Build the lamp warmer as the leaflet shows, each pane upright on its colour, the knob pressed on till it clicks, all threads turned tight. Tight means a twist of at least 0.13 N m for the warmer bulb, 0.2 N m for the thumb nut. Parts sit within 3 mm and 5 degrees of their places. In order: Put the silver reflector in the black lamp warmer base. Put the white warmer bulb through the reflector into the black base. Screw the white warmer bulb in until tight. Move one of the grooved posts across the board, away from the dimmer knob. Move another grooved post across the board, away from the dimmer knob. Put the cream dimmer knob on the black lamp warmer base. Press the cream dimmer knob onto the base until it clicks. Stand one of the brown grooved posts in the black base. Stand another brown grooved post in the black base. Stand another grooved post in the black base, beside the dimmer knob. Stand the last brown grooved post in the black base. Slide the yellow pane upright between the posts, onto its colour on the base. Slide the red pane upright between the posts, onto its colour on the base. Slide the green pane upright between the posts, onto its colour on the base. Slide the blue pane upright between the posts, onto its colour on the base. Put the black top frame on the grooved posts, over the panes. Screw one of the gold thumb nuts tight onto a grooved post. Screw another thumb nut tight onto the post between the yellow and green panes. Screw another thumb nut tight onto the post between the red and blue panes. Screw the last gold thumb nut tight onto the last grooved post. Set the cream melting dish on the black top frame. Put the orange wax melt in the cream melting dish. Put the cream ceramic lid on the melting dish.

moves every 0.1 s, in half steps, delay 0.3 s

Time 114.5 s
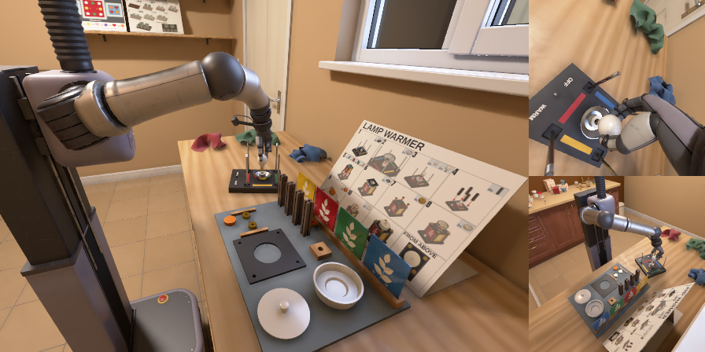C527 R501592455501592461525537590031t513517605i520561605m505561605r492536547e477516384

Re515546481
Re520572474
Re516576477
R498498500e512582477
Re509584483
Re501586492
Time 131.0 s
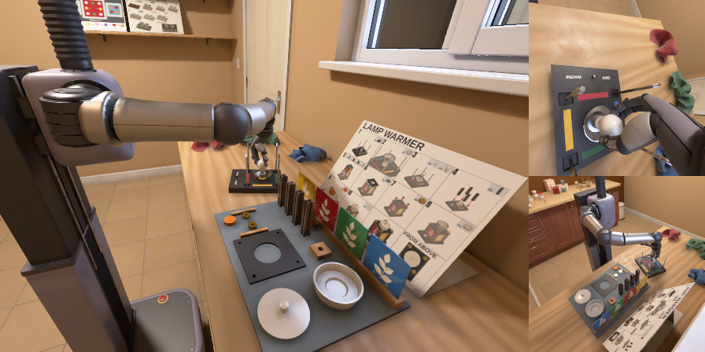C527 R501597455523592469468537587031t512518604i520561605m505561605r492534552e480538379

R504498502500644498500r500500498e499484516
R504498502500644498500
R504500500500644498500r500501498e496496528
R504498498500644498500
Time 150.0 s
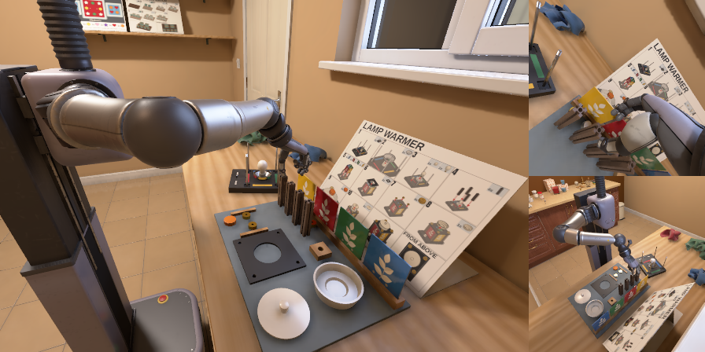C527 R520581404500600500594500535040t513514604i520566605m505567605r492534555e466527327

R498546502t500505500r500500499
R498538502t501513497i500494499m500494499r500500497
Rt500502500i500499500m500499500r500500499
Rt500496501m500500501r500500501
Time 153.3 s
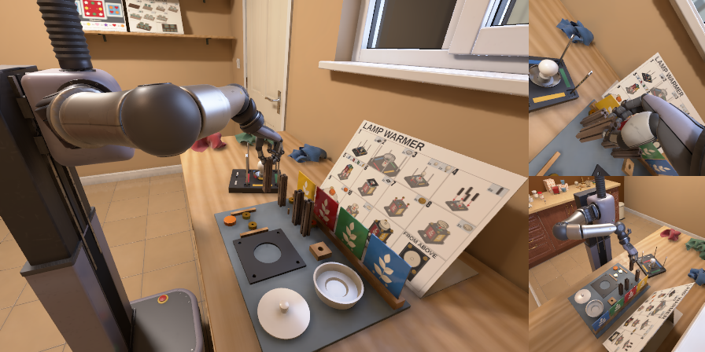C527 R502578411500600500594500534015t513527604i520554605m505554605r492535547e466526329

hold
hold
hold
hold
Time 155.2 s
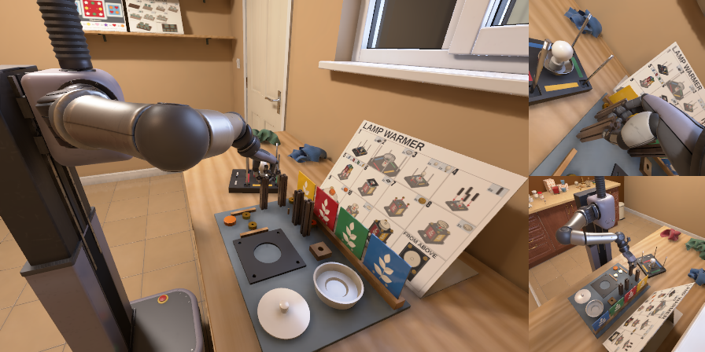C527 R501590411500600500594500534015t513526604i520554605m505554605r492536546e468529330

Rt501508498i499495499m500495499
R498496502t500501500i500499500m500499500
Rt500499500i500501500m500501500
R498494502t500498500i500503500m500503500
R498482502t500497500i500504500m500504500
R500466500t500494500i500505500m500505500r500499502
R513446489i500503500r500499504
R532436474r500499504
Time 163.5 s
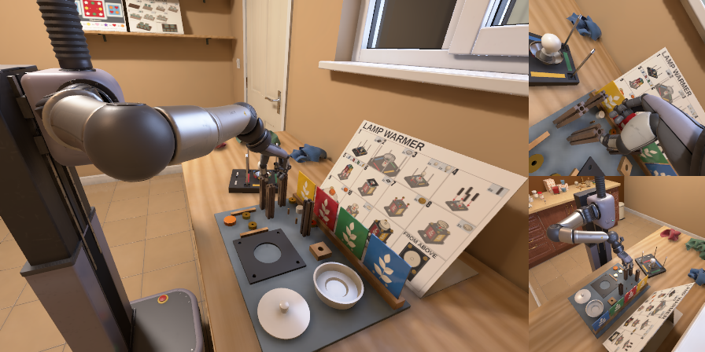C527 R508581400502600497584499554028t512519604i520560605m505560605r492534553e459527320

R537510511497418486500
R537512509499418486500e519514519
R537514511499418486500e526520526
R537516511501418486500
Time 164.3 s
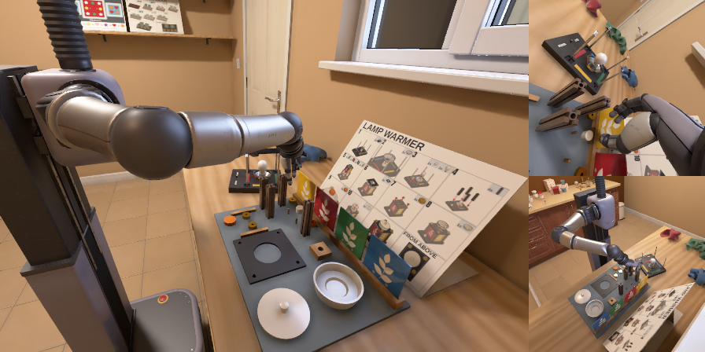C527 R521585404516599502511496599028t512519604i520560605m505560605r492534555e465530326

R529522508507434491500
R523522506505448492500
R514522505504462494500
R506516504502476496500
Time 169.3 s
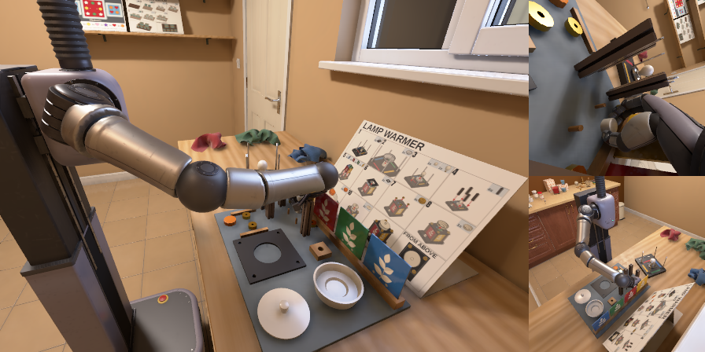C527 R529612406518597516453494588017t513525604i520554605m505554605r492534553e472557345

R498416502r500500498
R496392500e503464480
R498376500t501512497i498493498r500500498e503460482
R487376511500502500500e499462480
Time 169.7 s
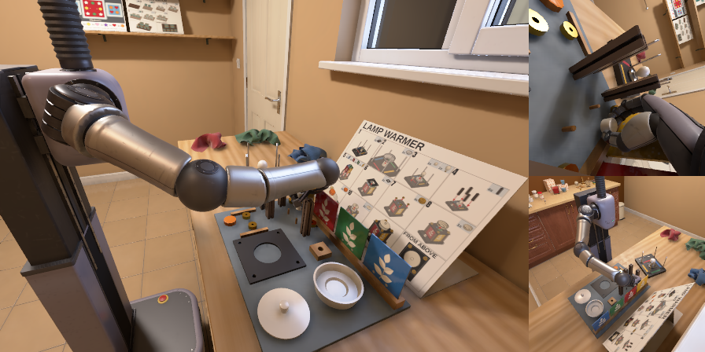C527 R529606406518597517453493588017t513525604i521554605m505554605r492534550e472554343

R466388531500508500500
R440408557500514500500r500501499
R415422576500518500500
R398438592500522500500e492480478
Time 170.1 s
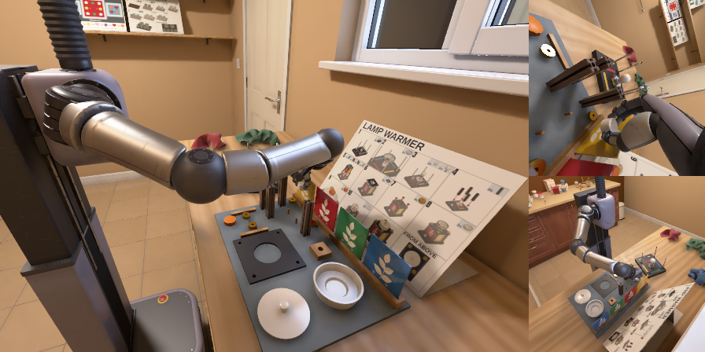C527 R528587408519597517454493588017t513524604i520554605m505554605r492534549e472548340

R389448600500524500500e497486490
R385460605502526500500r499501499e504492506
R381470607502526502500
R382484609502526502500
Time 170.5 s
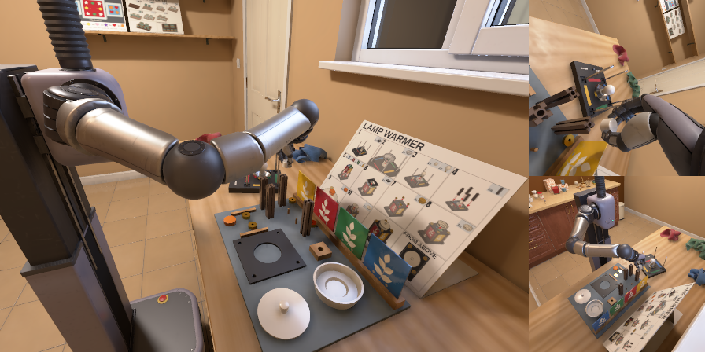C527 R514576421521597514464494593017t513524604i520554605m505554605r492535548e471544336

R382496609502526502500e523494546
R383518607502526502500e527502564
R387540603502524500500e525520574
R402572587502520500500e517538573
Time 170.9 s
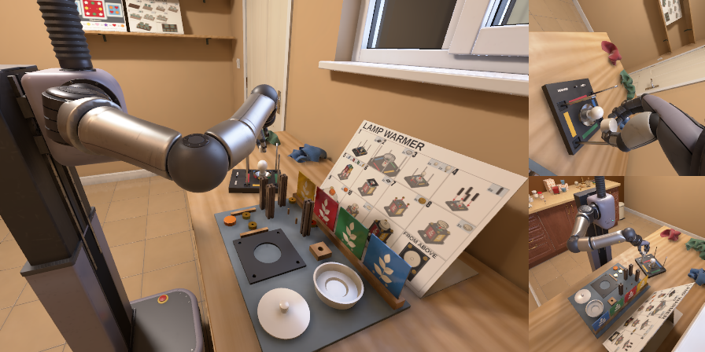C527 R495572438523597511478494597017t513524604i520554605m505554605r491536547e473543340

R425602568502516500500e508552558
R451620544e497562540
R474618522500506500500e489562521
R489600509
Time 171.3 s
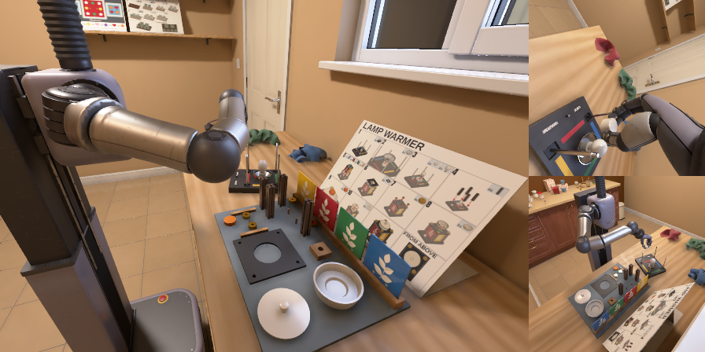C527 R479582452524597509490493599017t513524604i520554605m505554605r491536547e477547352

R494576502
R498548502
R498526500
hold
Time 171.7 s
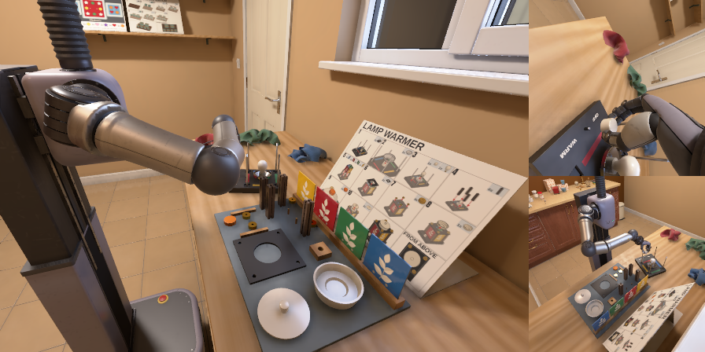C527 R476599455524597508492493599017t513524604i520554605m505554605r491536547e475556354

hold
hold
hold
hold
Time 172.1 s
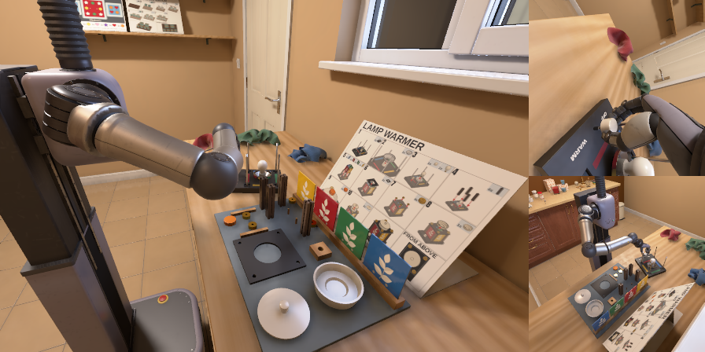C527 R476602455524597508492493599017t513524604i520554605m505554605r491536547e475557354

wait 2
R498500498
R498504498
R498508498
R498512500
R498514500
R498514500
R498514502
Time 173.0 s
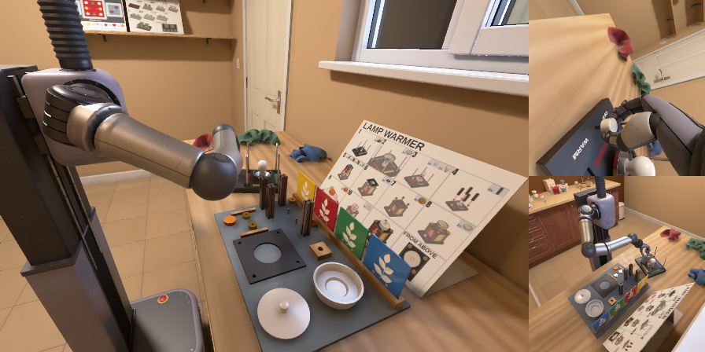C527 R476603454524597508492493599017t513524604i520554605m505554605r491536547e475557354

R500514502
R498514502
R498512500
hold
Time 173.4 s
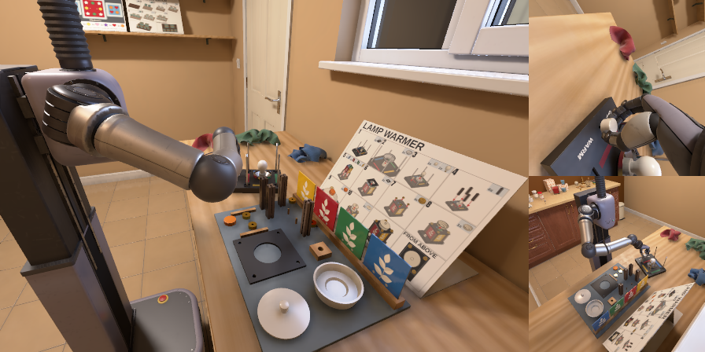C527 R476606454524597508492493599017t513524604i520554605m505554605r491536547e474558354

hold
hold
R498498502t500511497i499494498m500495499r500501500
Rt500505499i500497499m500498499
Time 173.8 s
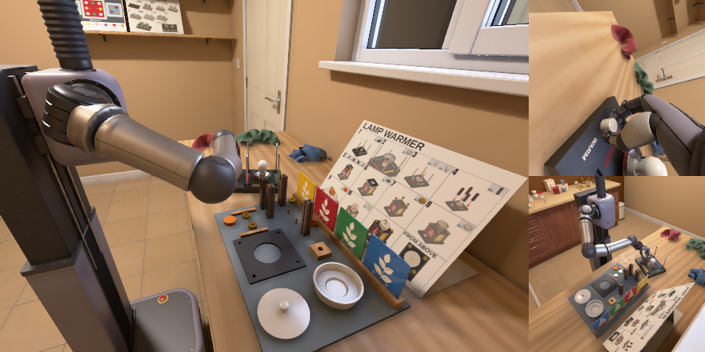C527 R476607454524597508492493599017t513524604i520554605m505554605r491536547e474559354

R498496502t500499500i500501500m500500499r500499500
R500494502t501498500i500502500m500502500r500499500
R500488502498500504500t500497500i500503500m500503500
R500484502497500510500t500497500i500504500m500504500
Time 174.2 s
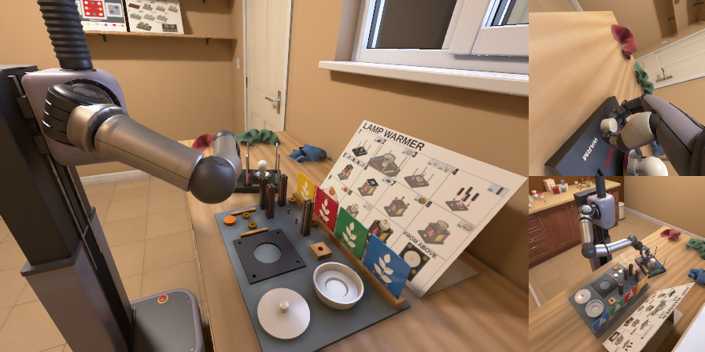C527 R476607454524597508492493599018t512524604i520554605m505554605r491536547e474559354

R500480506493502519500t500495500i500506500m500505500r500499503
R501478512492502525500r500499504e510486521
R502482526488502531500r501498505e511490539
R503488536488500533500m500501500r501499505
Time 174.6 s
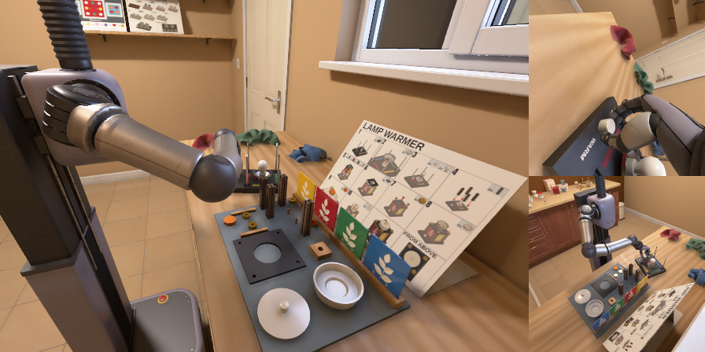C527 R476606455521598507493494600025t512520604i520558605m505558605r491535547e475557355

R501498536490500527500r500500504
R500506528
R497514516
R498518506r500500501
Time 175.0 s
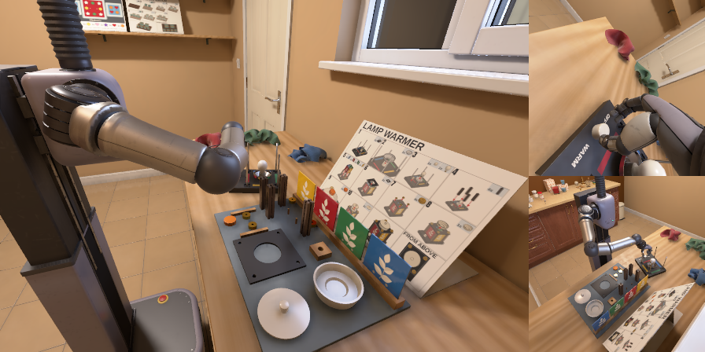C527 R476603458505600501494499600032t512517604i520562605m505561605r492533553e476556361

R498522500
R498526500
hold
hold
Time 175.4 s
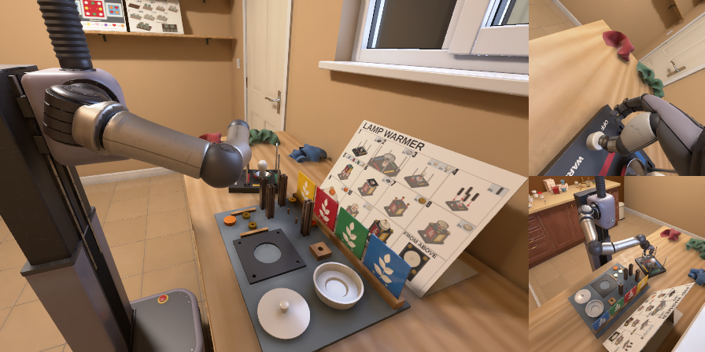C527 R476604461500600500494500600033t512516604i520562605m505561605r491534555e477556364

R500524500t501503501
hold
hold
R500506500t501502500i500499500
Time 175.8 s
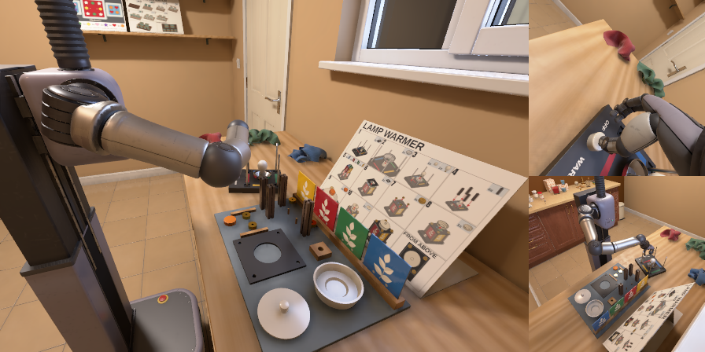C527 R476605461500600499494501600034t512515604i520562605m505561605r491534555e477556364

R500484500t501506500i499497500m500497500r500500499
R502450500t502511498i499494499m500495499r500500497e505482490
R506410496t502514497i499493498m500493498e509466487
R513376481502496500500t500498500i501501500m500501500r500500501e511452479
R525364464502492500500t499493502i501504501m500504501e510440467
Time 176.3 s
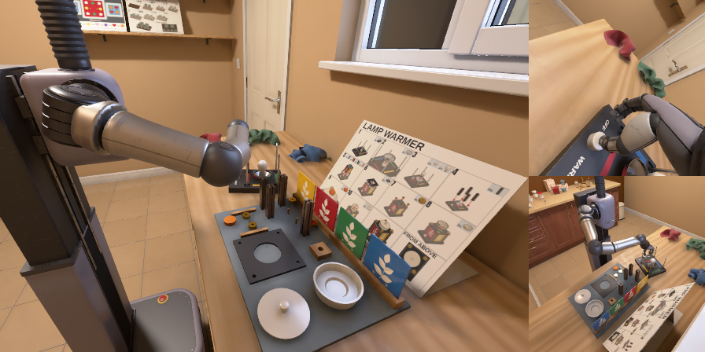C527 R476604461500600498494502600029t512519604i520560605m505560605r491534555e477555364

R544374439500488500500e502448448
R562394413500484500500e495456434
R572426388500480500500e486472421
R575456372500476500500e477484411
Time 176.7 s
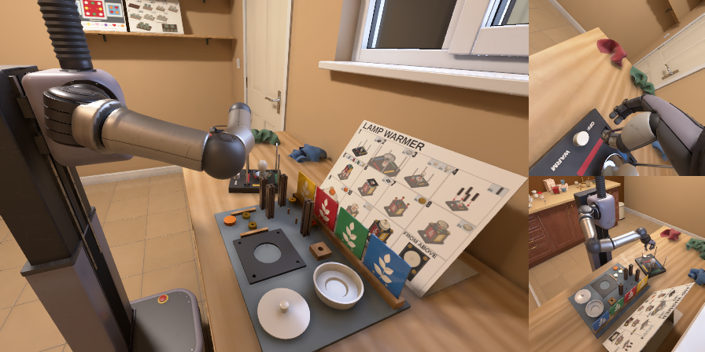C527 R479586457500600500492500600026t513520604i520559605m505559605r491534555e479547360

R570484361500476500500e469496408
R562504357500476500500e463502410
R552518366498478500500e462506421
R541524381498480500500
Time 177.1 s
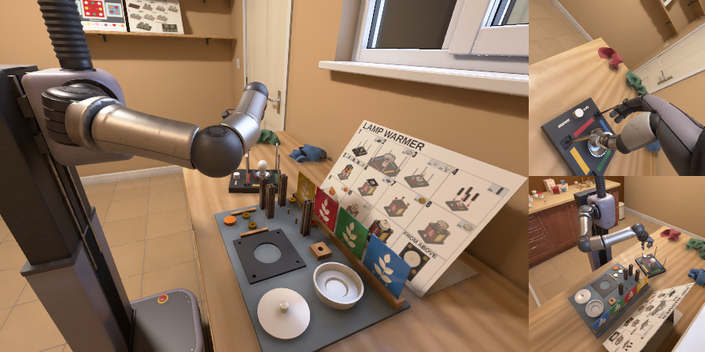C527 R491574440500600500481500598029t512518605i520560605m505560605r491534555e476543346

R529522408498484500500
R519520432
R509512459500494500500
hold
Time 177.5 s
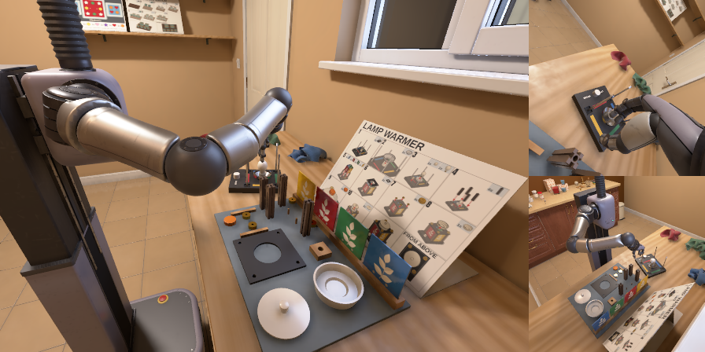C527 R499576418500600500469500595029t512518605i520560605m505560605r491534555e470544334

hold
hold
hold
hold
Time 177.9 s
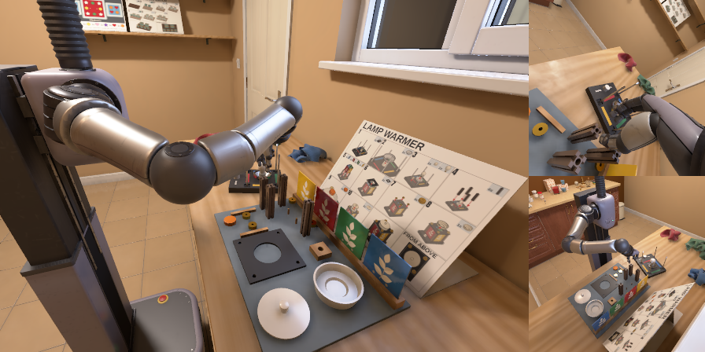C527 R501578411500600500466500594029t512518605i520560605m505560605r491534555e468544331

hold
R496514502
R496530504500502500500
R496548502
R496554502
R496550502e496522500
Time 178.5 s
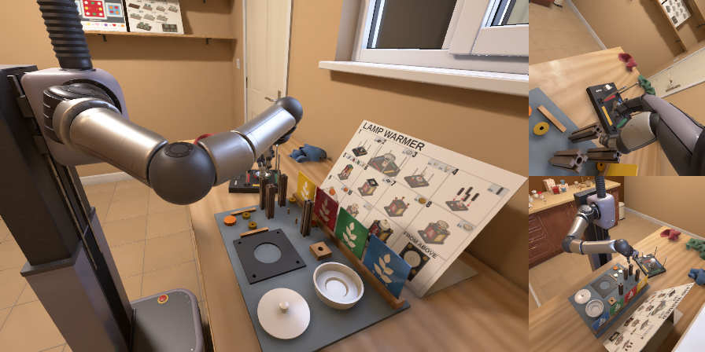C527 R501580411500600500466500594029t512518605i520560605m505560605r491534555e468544331

R498540502
R498524502
hold
hold
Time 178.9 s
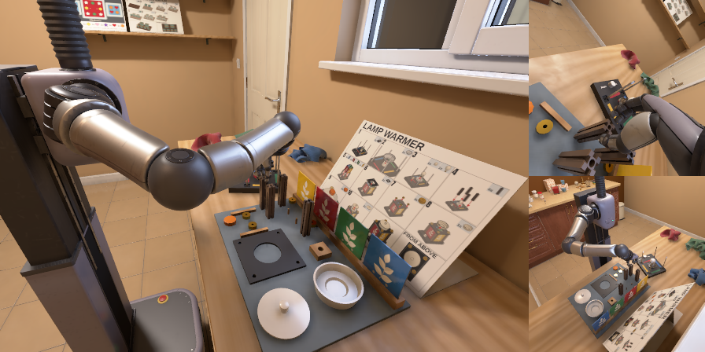C527 R501588411500600500467500594029t512518605i520560605m505560605r491534555e467547331

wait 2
Rt500507500i500495500m500496501
hold
Rt500506500i500495500m500495500
Rt500506500i500495500m500494500
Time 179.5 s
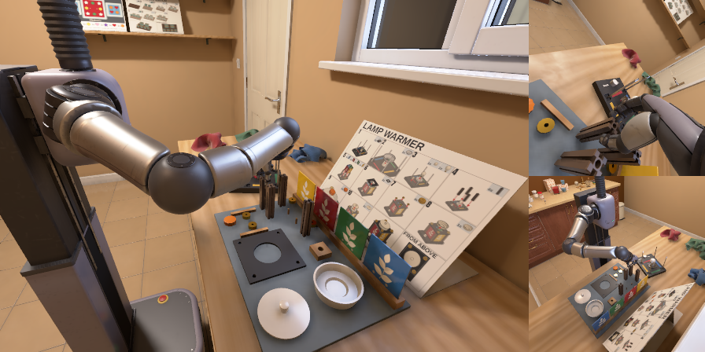C527 R501590411500600500467500594029t512519605i520560605m505560605r491534555e467548331

Rt500503500i500495500m500494500
Rt500502499i500499499m500499499
Rt501509497i499498499m500498498
Rt502515495i499496498m500496497r500500498
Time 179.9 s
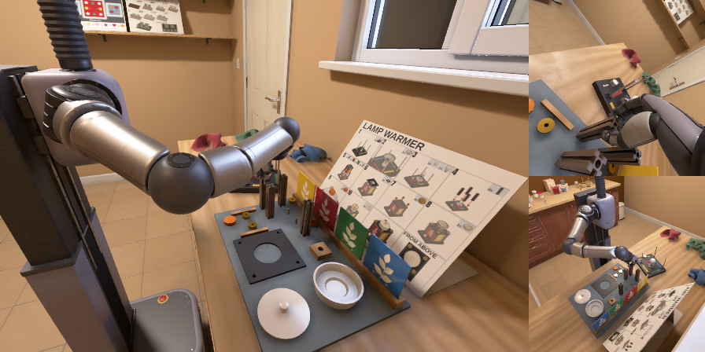C527 R501590411500600500467500594017t512525605i520554606m506554606r491534555e467548331

Rt502516495i499493498m499493497
Rr500500497
R498488502
R498470502r500500498
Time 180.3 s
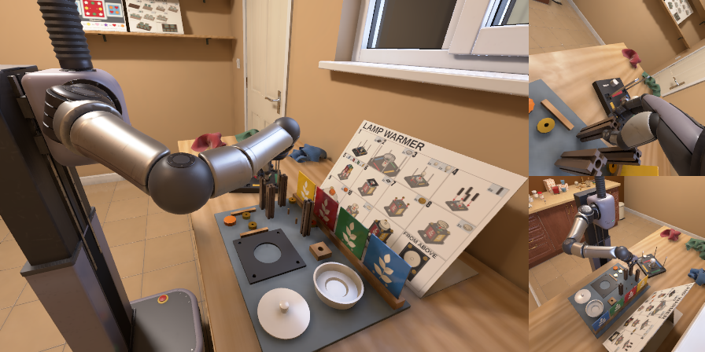C527 R501590411500600500467500594016t513526604i520554605m506554605r491534554e467548331

R498442506500502500500r500500498
R501412514
R504388532500506500500t501514495r500500498e522466524
R510372557500510500500e534464548
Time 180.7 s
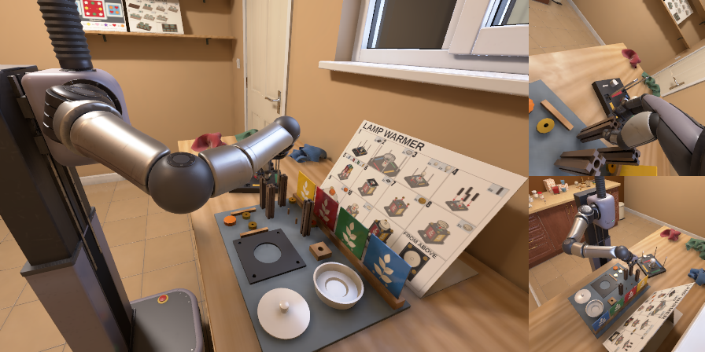C527 R501588411500600500467500594015t513526604i520554605m505554605r491534551e468547331

R518374585500516500500t501514496r500501498e543464573
R524384611502520498500
R527402628502522498500
R530420642504524498500
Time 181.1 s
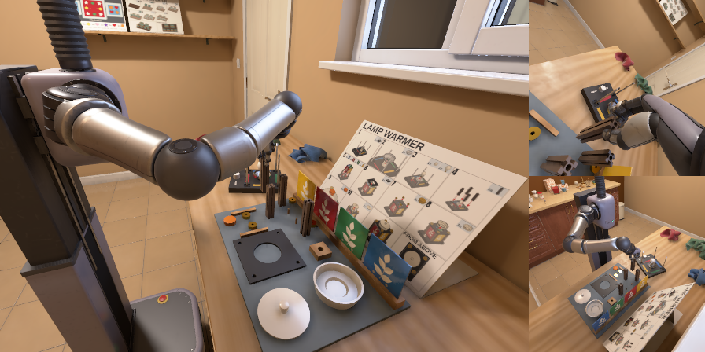C527 R502571417500600500470500595015t513527604i520554605m505554605r491534549e472541337

R531436650504526498500r500501499e532460630
R534452658504528498500e520460637
R531468652504528496500e510470636
R528482636504526496500
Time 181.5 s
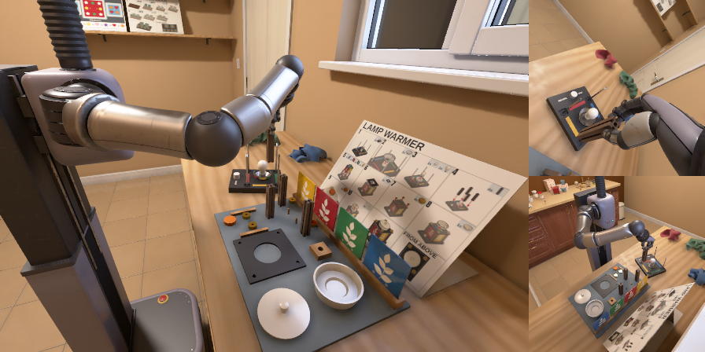C527 R507555437500600501482499598015t512527604i520554605m505554605r491535548e479534356

R522498607502520496500
R513510571502514498500
R507516540502508498500
R503512518
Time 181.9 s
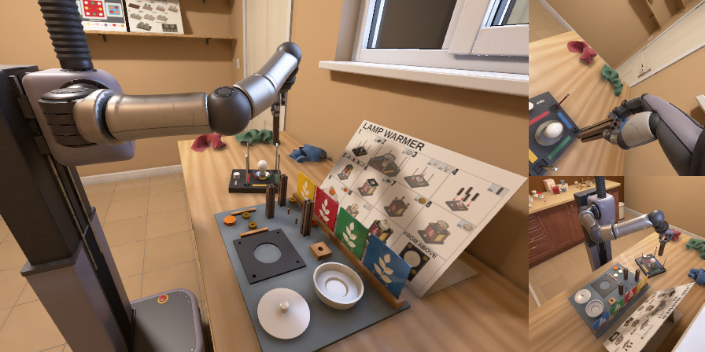C527 R512550460502600503497497600015t512527605i520554605m505554605r491536547e480529377

hold
hold
hold
hold
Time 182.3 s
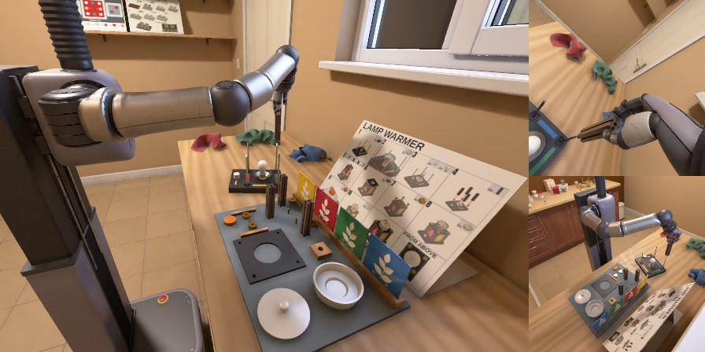C527 R514552467502600503501497600015t512527605i520554605m505554605r491536547e480529381

R496504500
R496508502502502500500
R496512502
R498510502
R498506500500500500500
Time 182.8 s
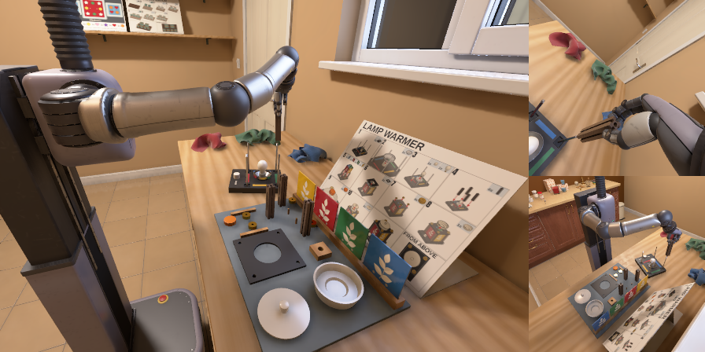C527 R514553468503600504501496600015t512527605i520554605m505554605r491536547e480529381

hold
hold
hold
R496498500
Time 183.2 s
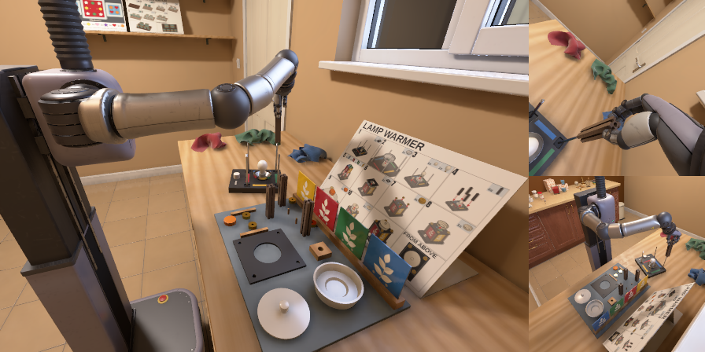C527 R514555468503600504502496600015t512527605i520554605m505554605r491536547e480530380

hold
hold
Rt500514496i499492498
hold
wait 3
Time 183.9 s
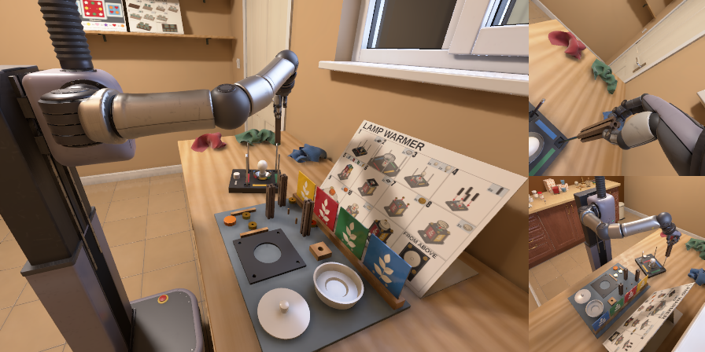C527 R514555468502600504502496600015t512526605i520554605m505554605r491536547e480530380

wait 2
R496498500
hold
Rt503515495m500493498
hold
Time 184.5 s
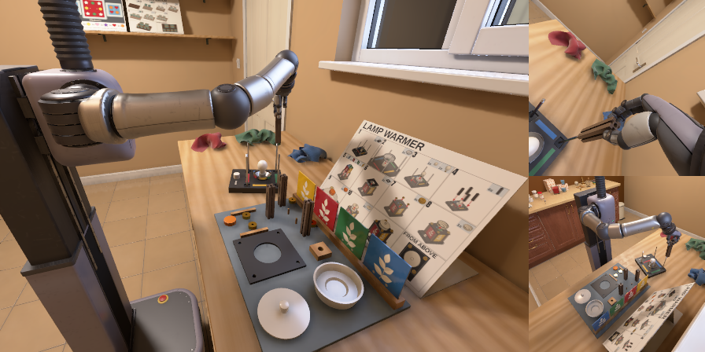C527 R514555468502600504502496600015t511526605i520553605m505554605r491536547e480530380

hold
R496498500500504502500
R494498500498510502500
R494502500498512502500
R494506500
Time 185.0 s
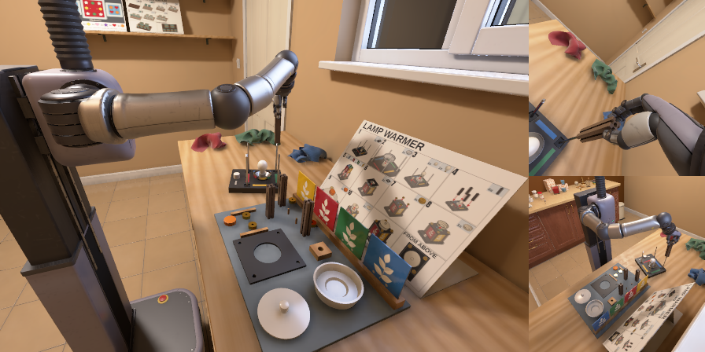C527 R514555468502600504502496600015t512526605i520553605m505554605r491536547e480530380

R494510500
R494512498
R496516498
R498498500
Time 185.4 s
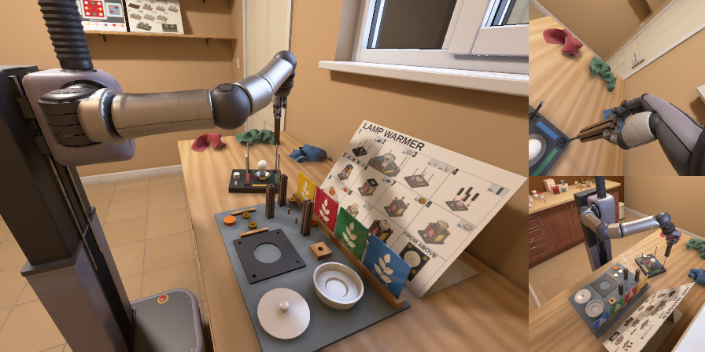C527 R513556468502600503507496600015t512526605i520553605m505554605r491536547e480530379

hold
hold
hold
hold
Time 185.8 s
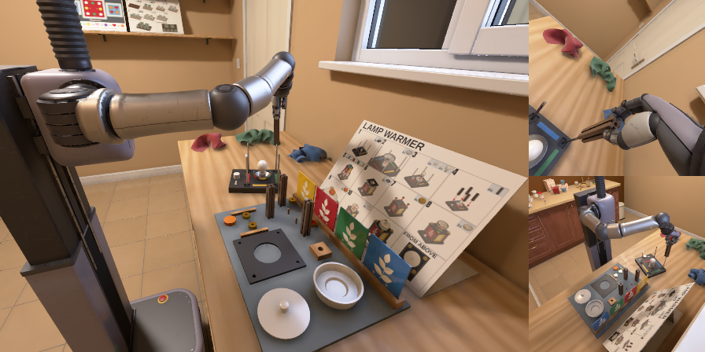C527 R513556467502600503508496600015t512526604i520553605m505554605r491536547e480530379

hold
R496496500
R496494500
R496492500
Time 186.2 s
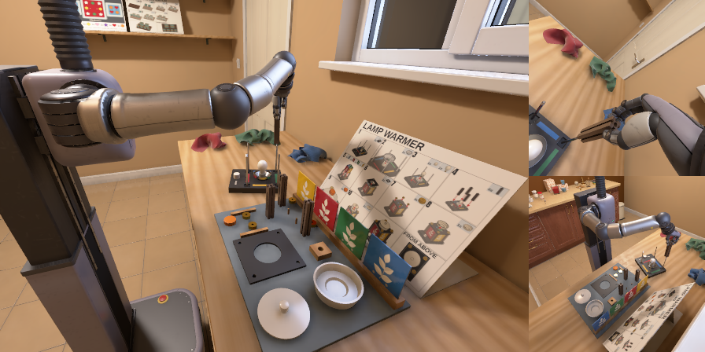C527 R513556467501600503507497600015t512526604i520553605m505554606r491536547e480530379

hold
hold
R498496500
hold
R498498500
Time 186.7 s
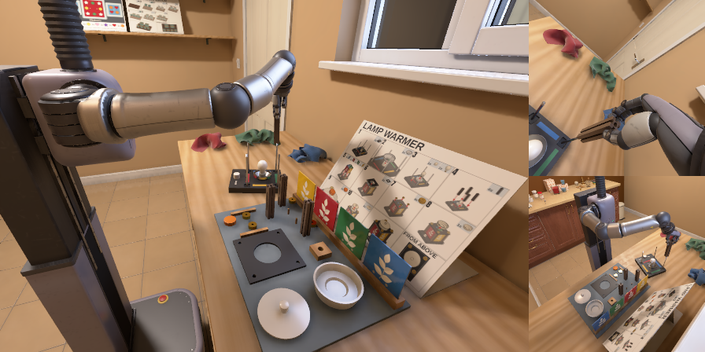C527 R513555467501600503507497600015t512526604i520553605m505554606r491536547e480529379

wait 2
R498498500
R500500502502498500500
R502502502
R500506502t503514496i498492498m500492497
R500510500502498498500
R496512498
R496514498
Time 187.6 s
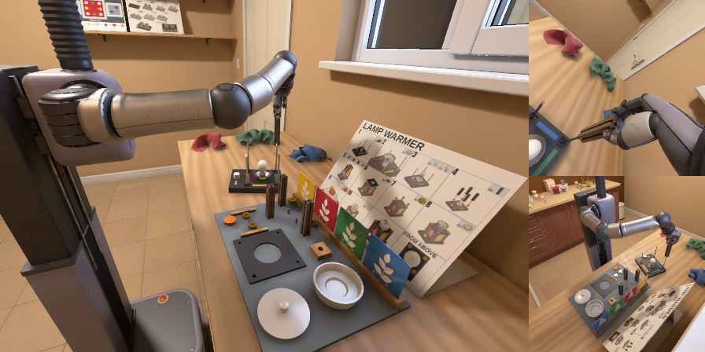C527 R514556467501600504507496600015t512526604i520554605m505554606r491536547e480530379

R496514498500500500500
R496514500
R496510500
hold
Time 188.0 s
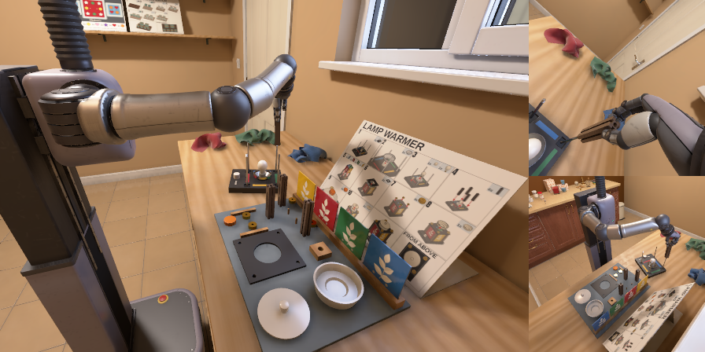C527 R514558467502600505506495600015t513526605i520553606m506554605r491536547e480531378

R498498500
hold
hold
hold
